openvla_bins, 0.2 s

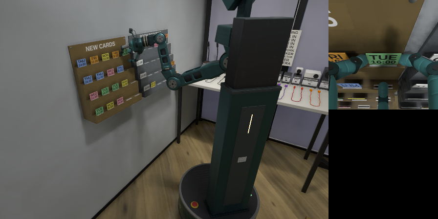R -231 -341 1235, -68 30 67, 72 10 69, 58, tips 0 -37 152, 33 19 152, -32 18 152. Base. Camera 1367, -1 -89 -46

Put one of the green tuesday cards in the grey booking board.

128 127 127 128 128 128 91 128 130 128 128 128 128 129 128 128 128 128 128
